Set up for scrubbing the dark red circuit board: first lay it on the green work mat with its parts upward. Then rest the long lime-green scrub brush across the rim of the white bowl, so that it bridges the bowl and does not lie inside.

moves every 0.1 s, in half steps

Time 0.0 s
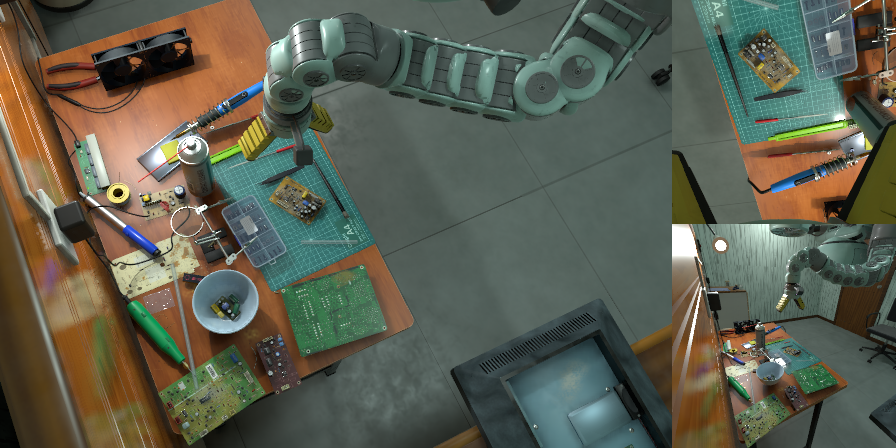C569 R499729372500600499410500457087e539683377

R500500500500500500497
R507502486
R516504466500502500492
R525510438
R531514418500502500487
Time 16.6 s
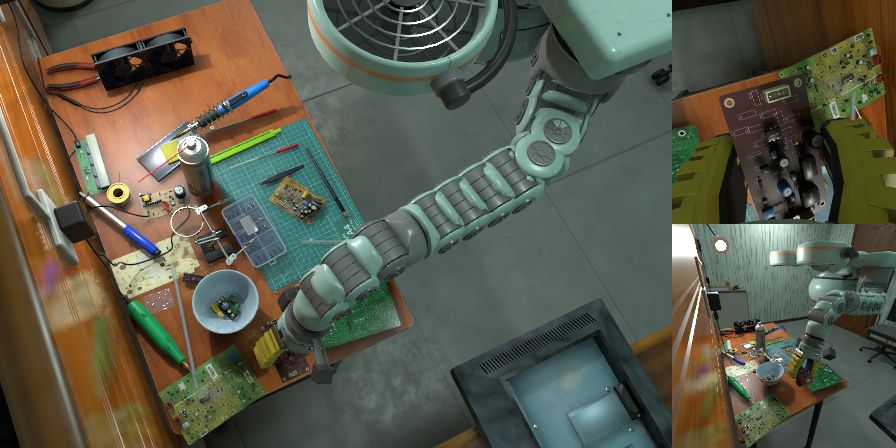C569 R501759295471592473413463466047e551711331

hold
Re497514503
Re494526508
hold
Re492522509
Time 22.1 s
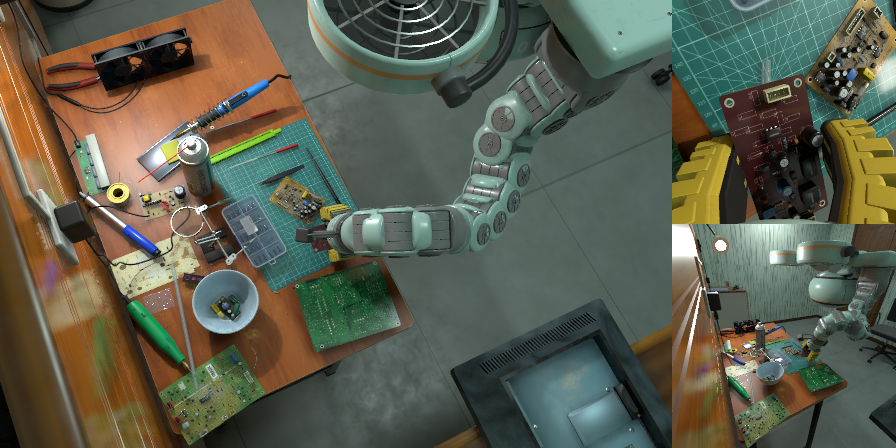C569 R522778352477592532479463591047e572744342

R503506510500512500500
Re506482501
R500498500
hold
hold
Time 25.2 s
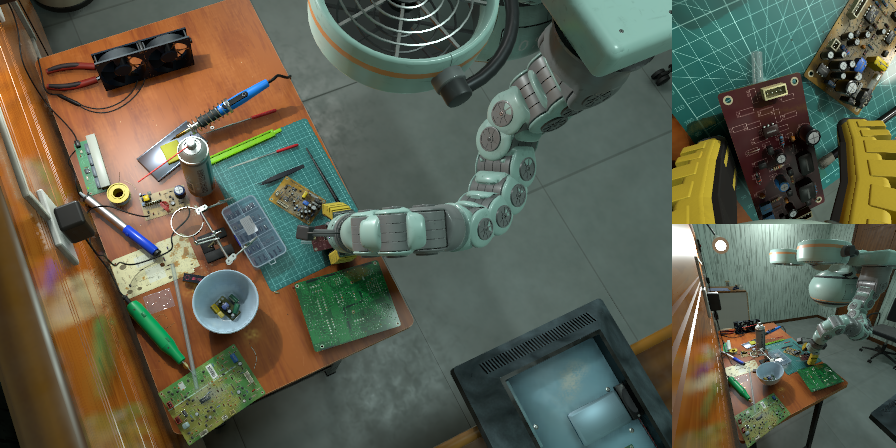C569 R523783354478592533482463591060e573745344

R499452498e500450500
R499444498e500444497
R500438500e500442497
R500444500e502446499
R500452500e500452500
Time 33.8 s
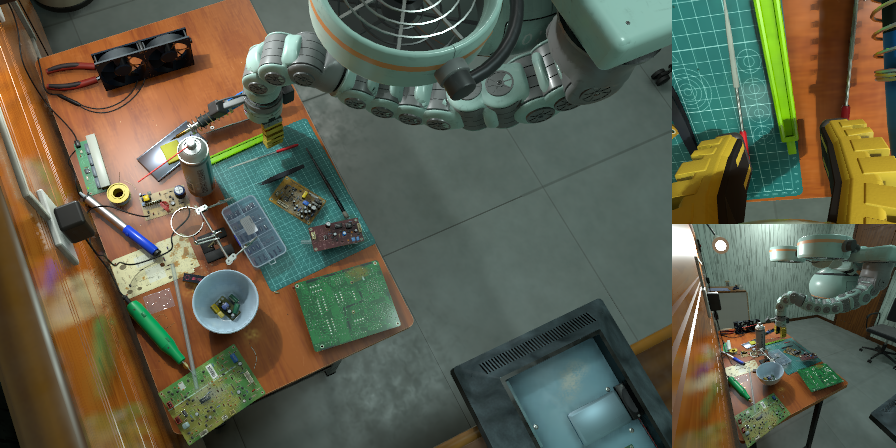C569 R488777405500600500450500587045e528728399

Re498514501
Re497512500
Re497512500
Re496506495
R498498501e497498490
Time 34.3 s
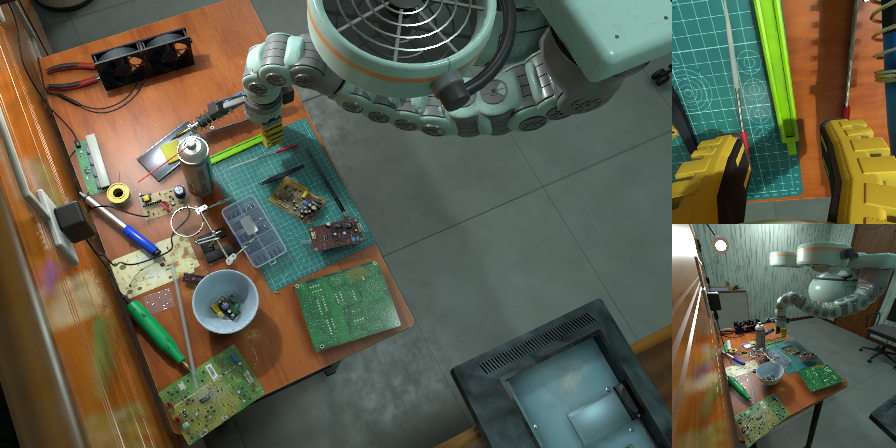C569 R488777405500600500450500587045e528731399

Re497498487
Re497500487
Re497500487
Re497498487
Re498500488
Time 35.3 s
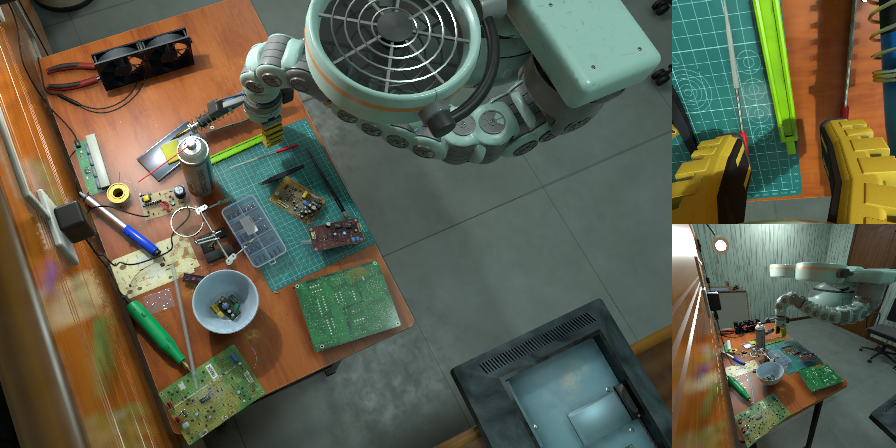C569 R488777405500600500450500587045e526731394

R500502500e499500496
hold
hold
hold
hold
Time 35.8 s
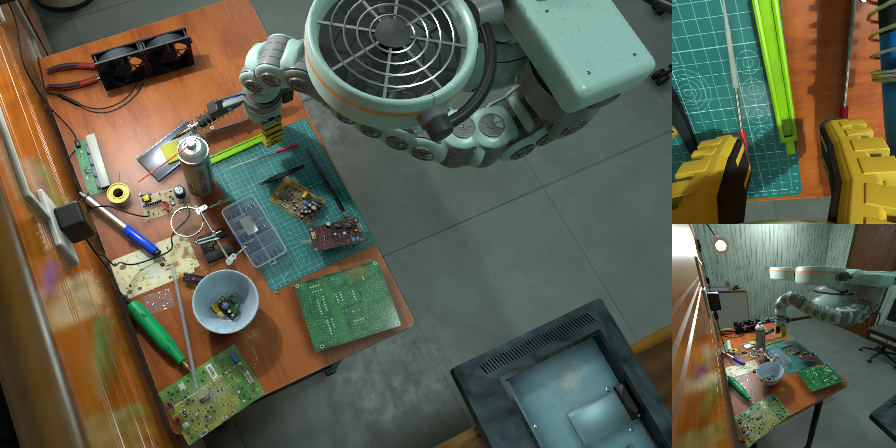C569 R488777405500600500450500587045e526731393

hold
R488514495497500500473
R476524489496500498500
R470526488495500497500
R474520490496502498500
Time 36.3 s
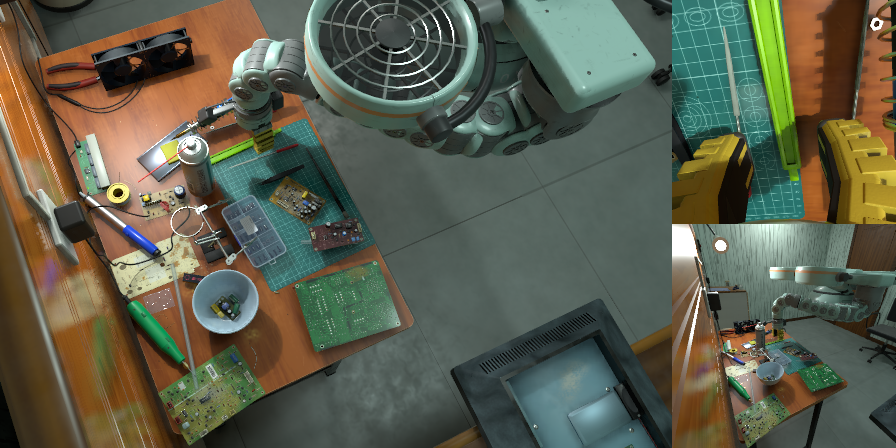C569 R484782403503600497450503586039e523727394

R483514496496502501500
hold
R497502500498500501500
hold
hold
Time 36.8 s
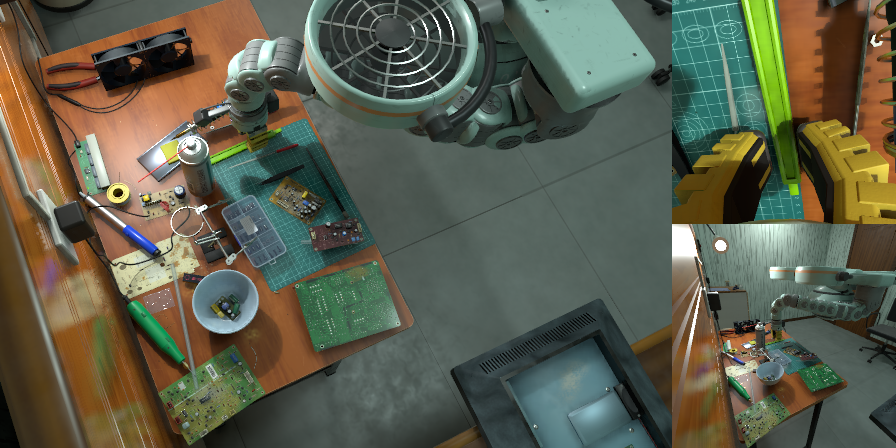C569 R482783403502600496451504587020e521726397

R500500500
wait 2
R500512500
R500526500
R501534502
R501530502
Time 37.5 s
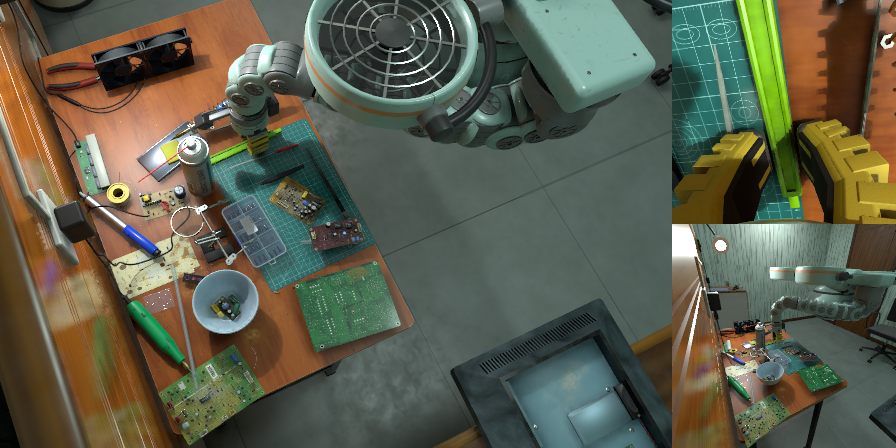C569 R482787403502600496450504587020e521729397

R500518500
hold
hold
R499506498500500500491
hold
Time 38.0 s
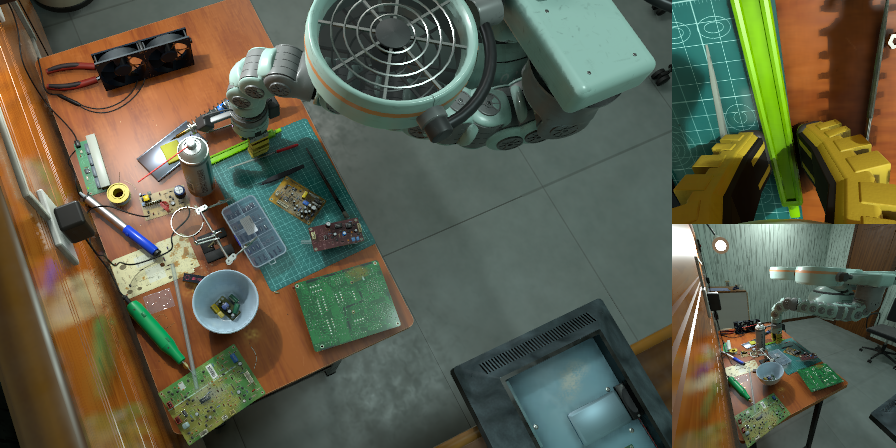C569 R482789403502600496450504587020e521730397

hold
hold
hold
hold
R497506503501500502500
R497506503501500502496
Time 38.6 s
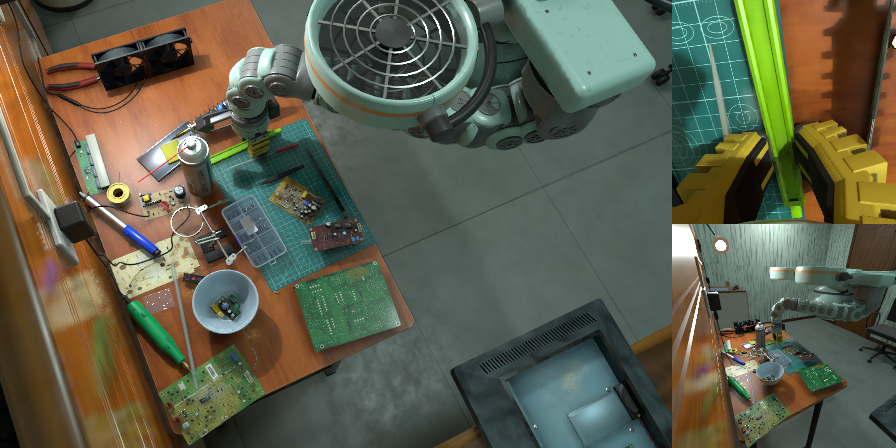C569 R482789403502600496450505587016e521730397

hold
hold
R500488503
R502470506
R505458506e506462492
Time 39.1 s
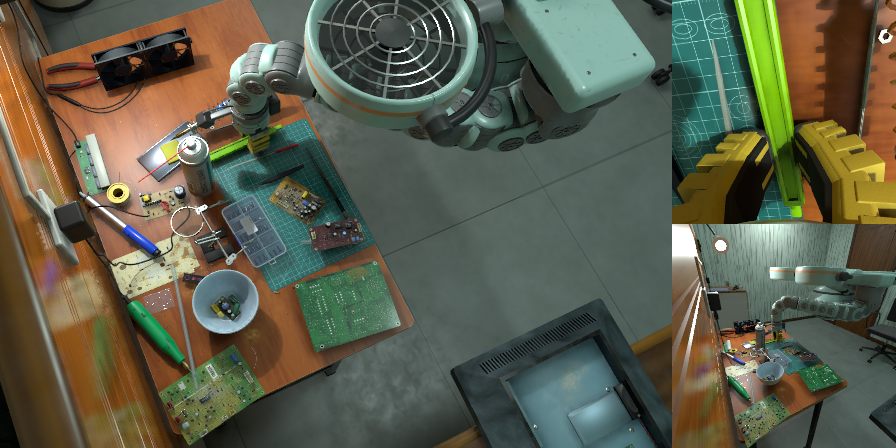C569 R483785403502600496450504587015e521728397

R508464504e506476492
R507478502e505494496
Re503504497
hold
hold
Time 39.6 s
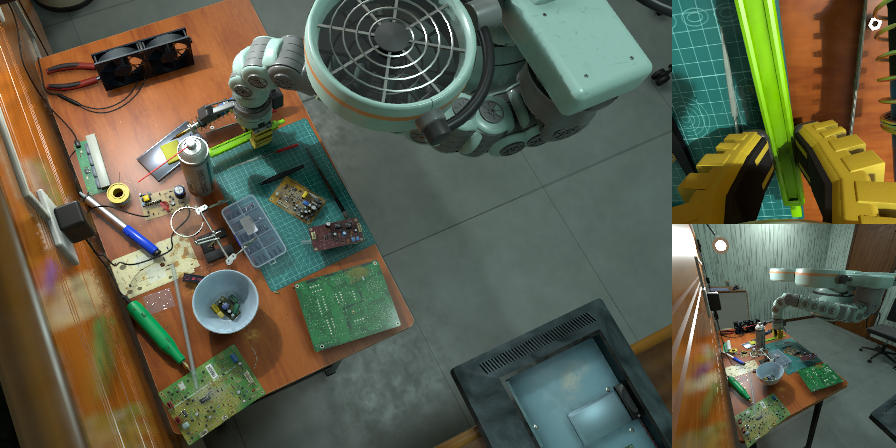C569 R484782404502600496450504587015e522726396

hold
R500492500e500492500
R500478500e500478500
R500462500e500462500
R500452500e500452500
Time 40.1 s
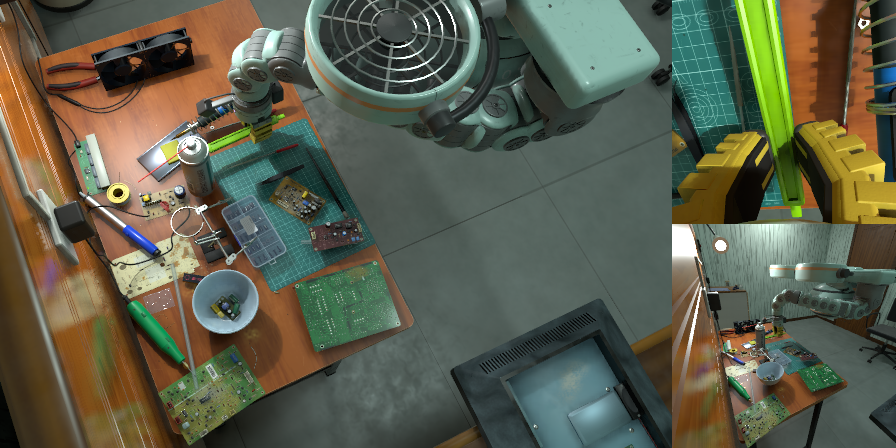C569 R484777404502600496450504587015e522721396

R500442500e500444500
R500438500e500442500
R500444500e500446500
R500452500e500452500
R500456500e500456500
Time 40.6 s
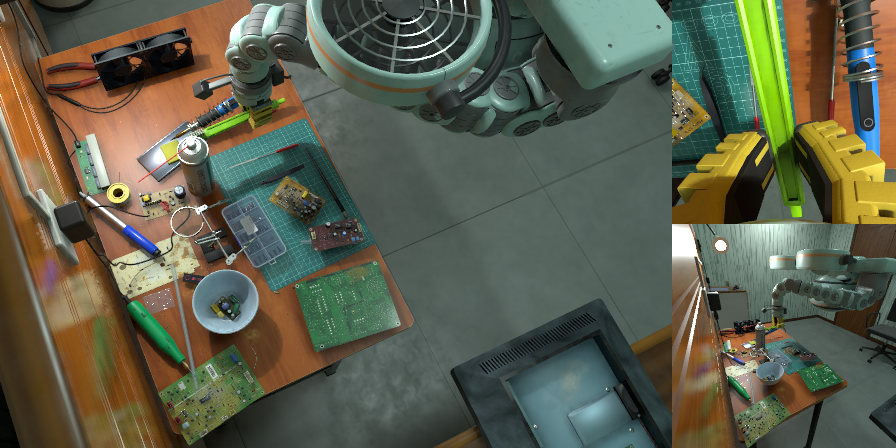C569 R484761404502600496450504587015e522707396

R500458500e500458500
R500460500e500460500
R500468500e499464498
R500480500e500474500
Re500488500
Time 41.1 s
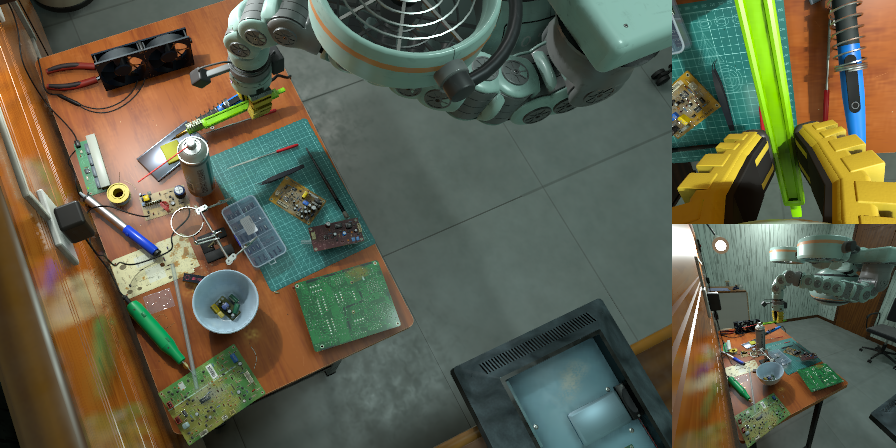C569 R484753404502600496450504587015e522698396

R500498500
hold
hold
hold
hold
Re500512497
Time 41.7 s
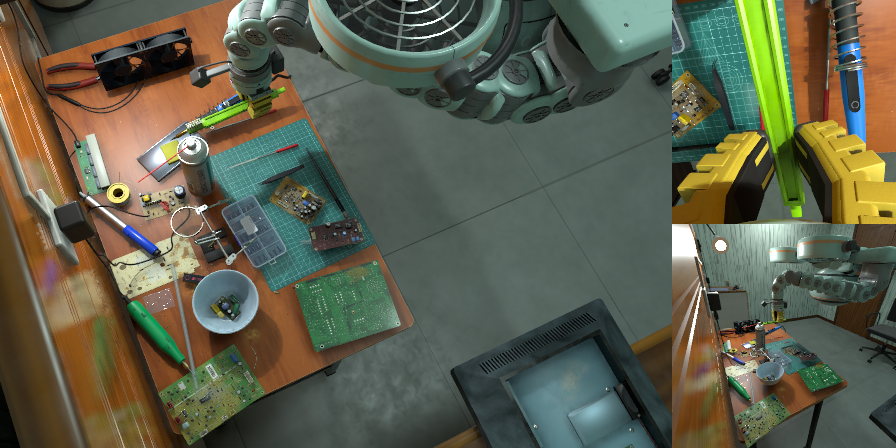C569 R484753404502600496450504587015e522697396

Re502520499
Re500522503
hold
Re498514504
R502506499500502500500
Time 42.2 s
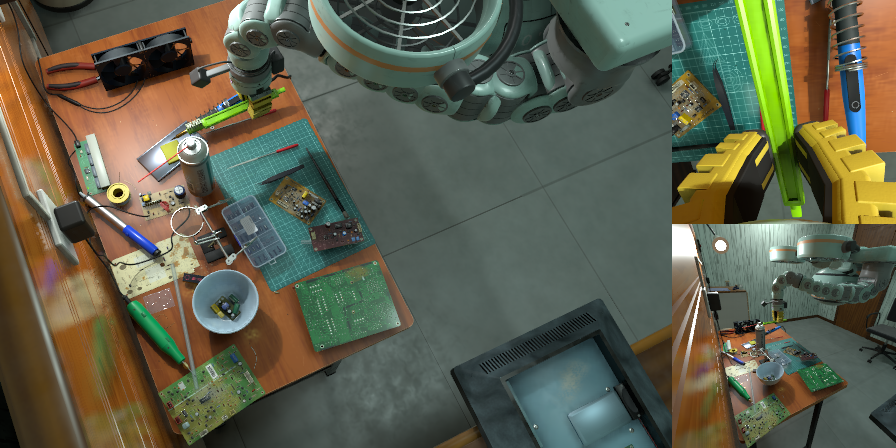C569 R484753404501600496450504587015e522702396

R508514504500510500500
R517526504499520498500e511524491
R524534507498528501500e521518485
R525536503497534503500
R526534497497538503500
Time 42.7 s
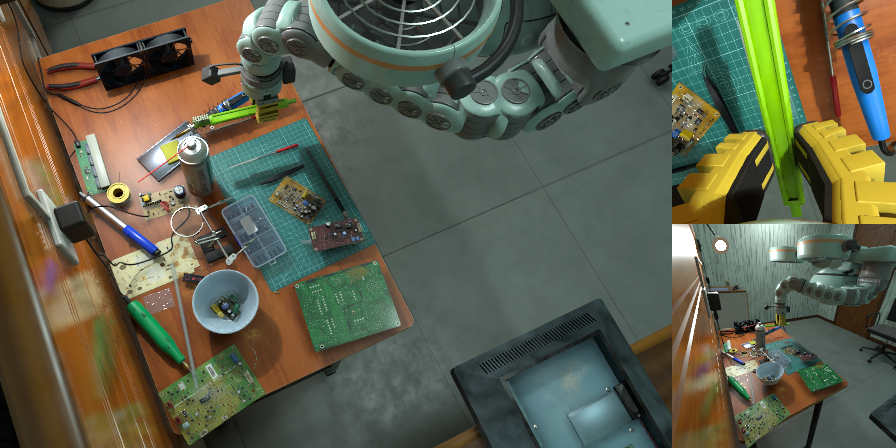C569 R488759405500600494467505594015e526707394

R521534485497538500500
R517522470497538500500
R511514460496540501500
R510512456494540502500
R510510461496536501500
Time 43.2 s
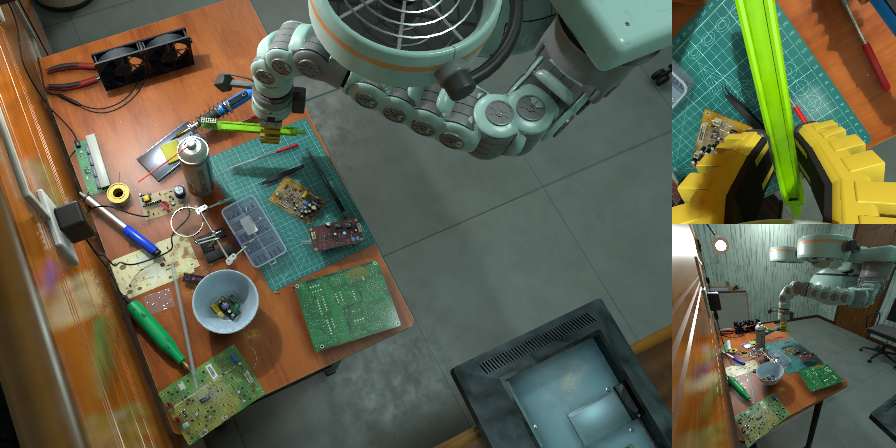C569 R493766396497599490505510599015e532709388

R507506471496524501500
R502502483497518503500
R501504489498516501500
R503504485498514501500
R505504481498512501500
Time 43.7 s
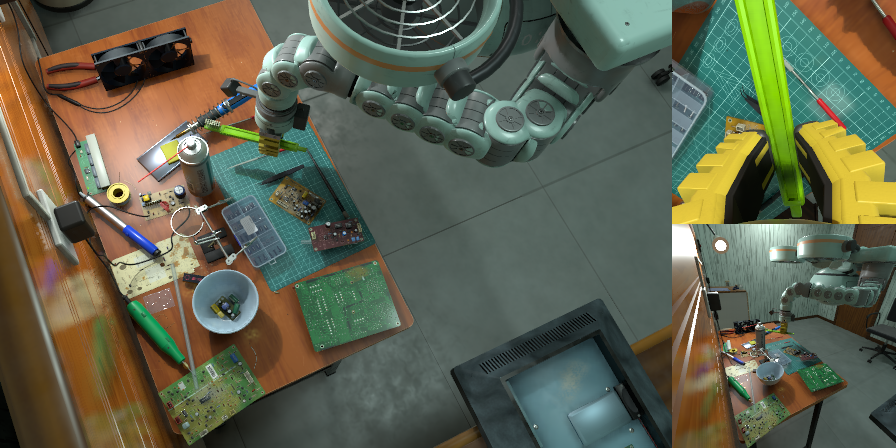C569 R493767391494599489521512597015e534709384

R507508474497520503500e529592541
R511512463497530503500e536630566
R524516444496534501500e544634573
R542518406492534496500e545600558
R561534372489534493500e543586543
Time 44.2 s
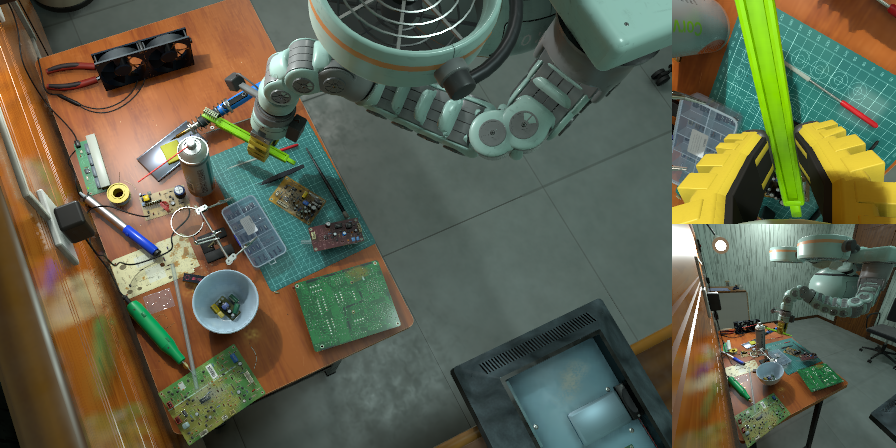C569 R490766389484598488543517589015e538721391

R570538365486538493500e534572526
R563526366485538497500e523552499
R547510368483532504500
R529498375484524508500
R517492382485518510500
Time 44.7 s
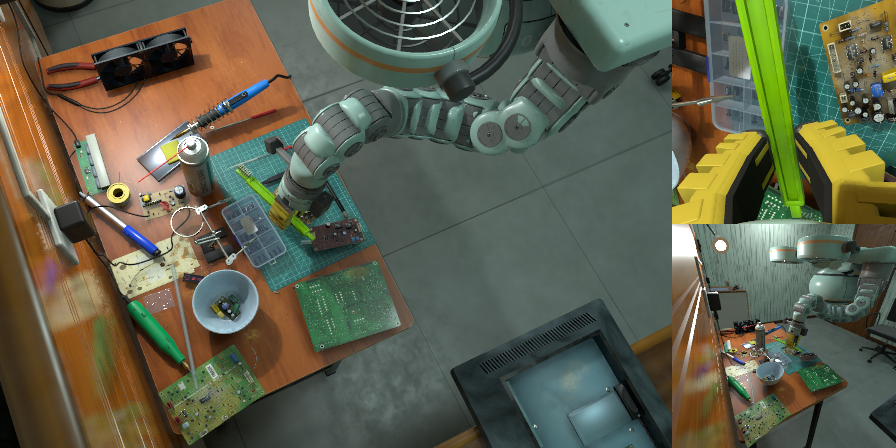C569 R502770354477596482566528570015e544732388

R499492385488512510500
R475492391489506512500
R450492401490500510500e490498397
R435492414492492509500e479486396
R432492429494488508500e472474412
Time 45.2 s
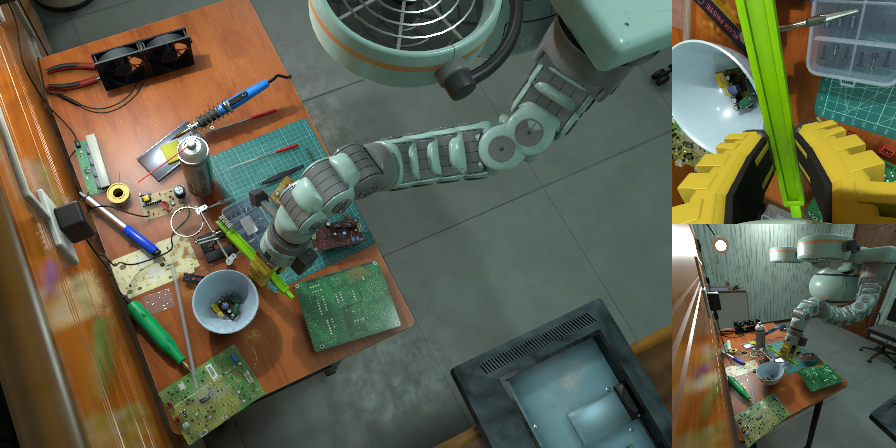C569 R493769331471592475565538566015e542732364

R440492443495488507500e470464434
R445492455495490507500e466458455
R454494463495492507500e467458470
R463494471495494507500e474458480
R476496483499496506500e480466488
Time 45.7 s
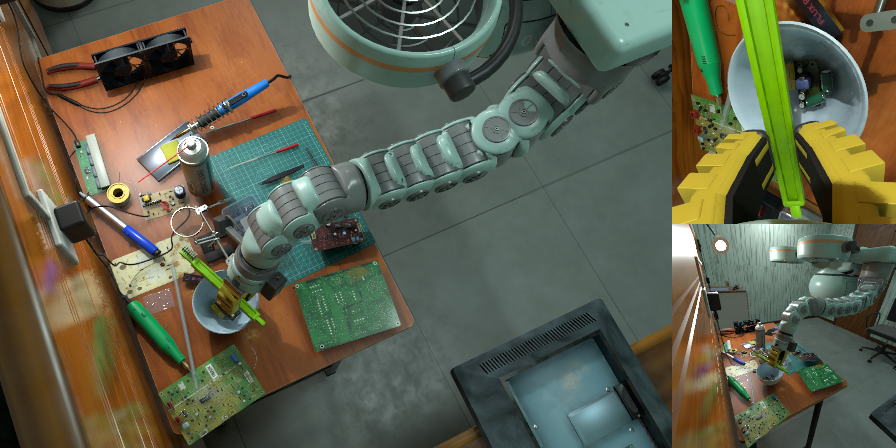C569 R480768318470590469558543569015e534720352

R488496495e490484498
R496498501500498503500e497500500
Re503508503
hold
hold
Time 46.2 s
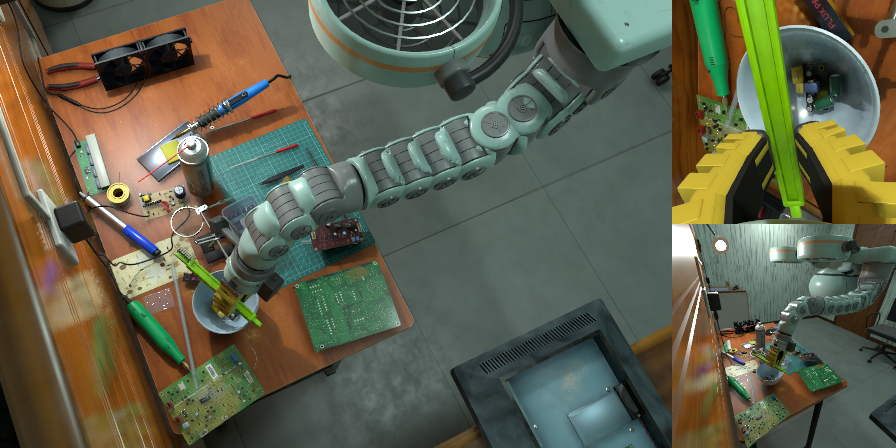C569 R479767318469590469556544570015e533719351

R498516501497500500500
R497530500496500498500
R498532501
R498522501497500500500
hold
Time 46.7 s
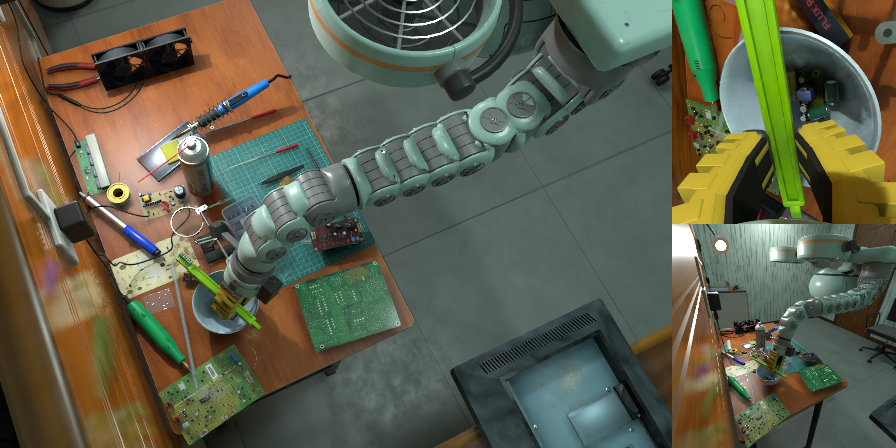C569 R479773318469589466557545569015e532719352

R500506500
hold
R502500499
hold
hold
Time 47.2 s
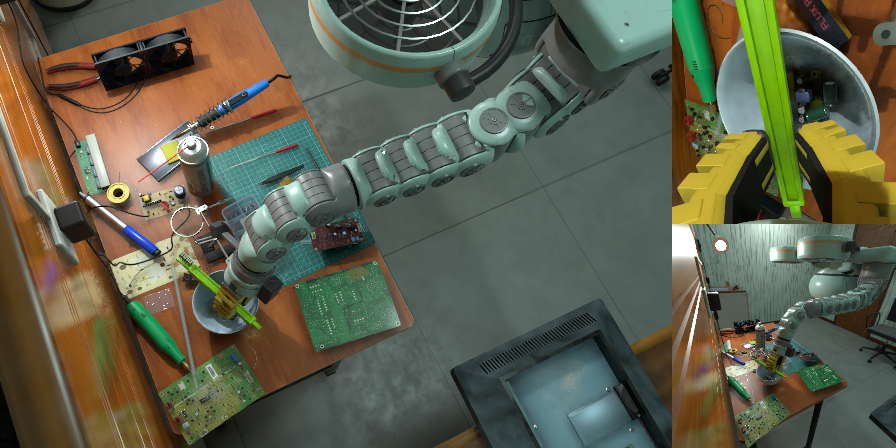C569 R479773318469589466557546569015e532720352

R500500500500500500508
hold
R500502500
hold
R498498501
R504486505
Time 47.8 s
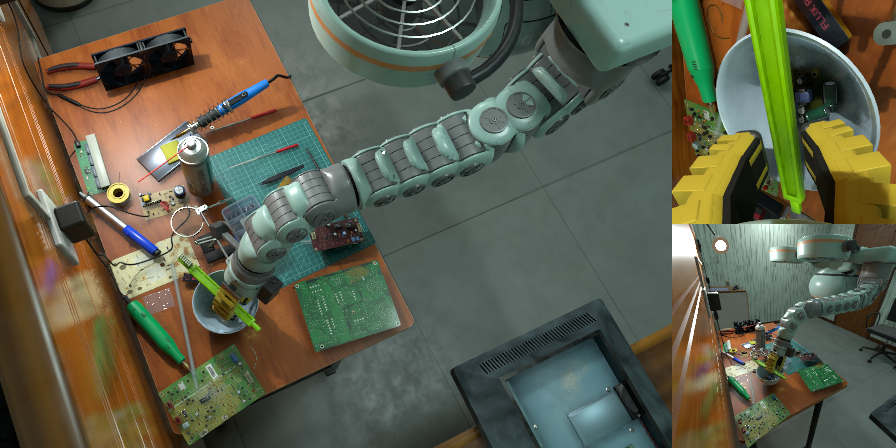C569 R479773318469589466557546569024e532719352

R508472509e517512502
R513466513501500502516e522504498
R516448513e523488499
R523432512
R524424511500500500526
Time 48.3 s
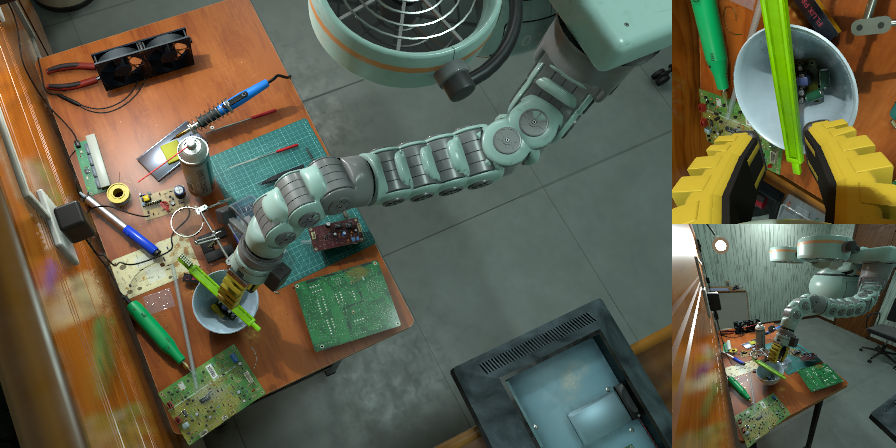C569 R483762321469589466557546568032e537720353

R523436509
R517454504
R508476501
hold
hold
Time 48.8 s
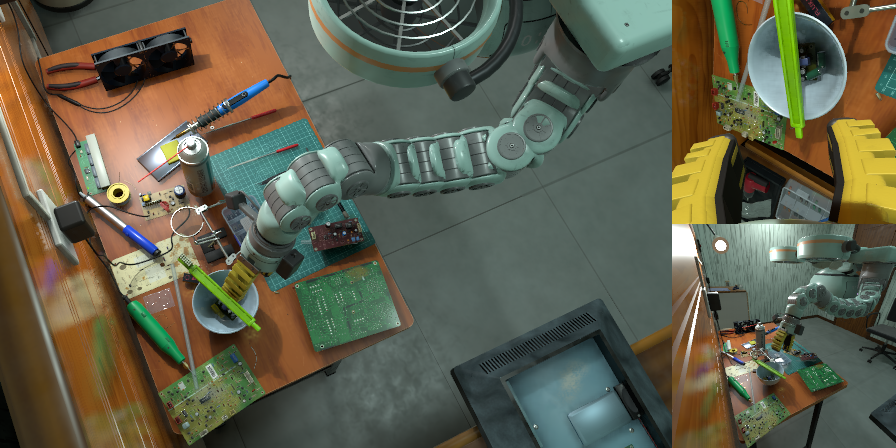C569 R487752322469589466557546569052e539717355

hold
hold
hold
hold
hold
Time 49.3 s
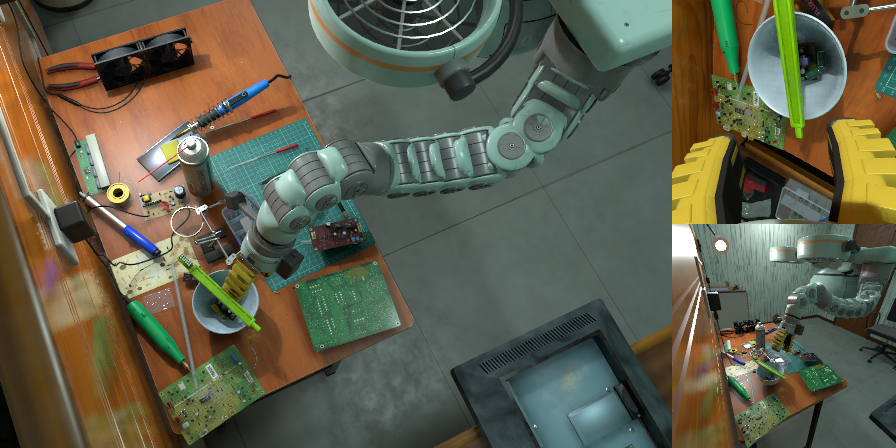C569 R487752322469589466557546569052e539717355

hold
hold
hold
hold
hold
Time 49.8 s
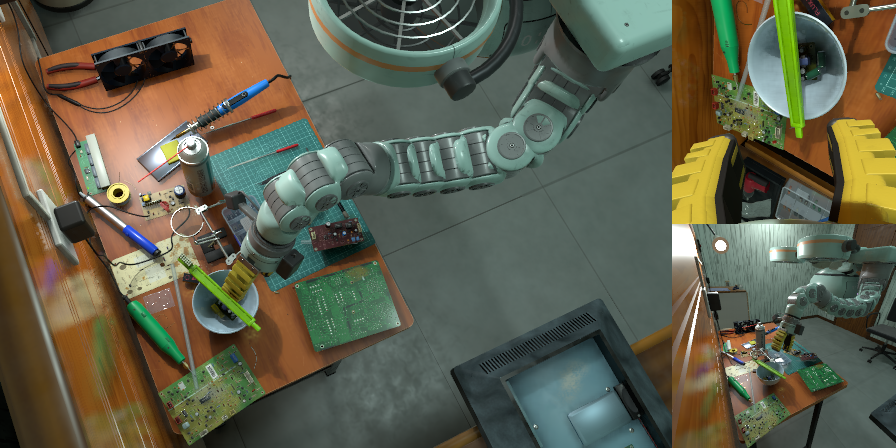C569 R487752322469589466557546569052e539717355

done
